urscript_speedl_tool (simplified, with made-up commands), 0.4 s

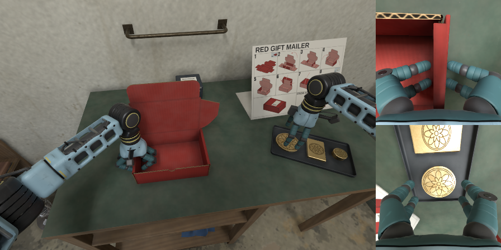R 391 536 433, 1 100 0, -39 0 -92, 86, tips 19 -52 132, 19 51 132, -19 51 132, -19 -51 132. L -174 592 325, 3 98 -20, -99 0 -14, 23, tips 19 21 109, 19 -19 108, -19 -20 109, -19 19 109. Base. Camera 595, 0 75 67, 100 0 0

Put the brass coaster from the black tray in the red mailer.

right: speedl(in_tool([0.002, 0.001, 0.067, -0.01, 0.00, 0.00]), a=5)
right: rq_move(51)
right: set_thumb([0.000, -0.018, -0.003])
right: set_index([0.000, 0.027, -0.003])
right: set_middle([0.000, 0.031, -0.003])
right: set_ring([0.000, -0.027, -0.003])
left: speedl(in_tool([0.043, 0.022, -0.162, 0.11, -0.06, 0.02]), a=5)
left: rq_move(177)
left: set_thumb([0.000, -0.006, 0.003])
left: set_index([0.000, 0.004, 0.003])
left: set_middle([0.000, 0.004, 0.002])
left: set_ring([0.000, -0.007, 0.002])
set_base([0.000, 0.000, 0.000])
